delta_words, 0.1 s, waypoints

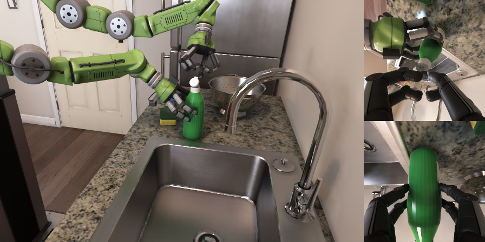R 53 397 856, 79 59 -15, 19 0 98, 55, tips 19 -36 146, 18 34 146, -18 37 147, -18 -37 146. L 65 279 868, -9 82 -56, 92 28 28, 0, tips 0 -3 145, 18 -11 108, -18 -11 108, -18 11 108. Camera 671, 2 46 89, 100 -4 0

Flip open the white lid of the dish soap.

R right 1 down 1 tipleft 1 close 15t500511498i500485497m500484497r500516497 L left 12 up 10 near 17 tipaway 1 cw 1t500504502i500500500m500500500r500500500
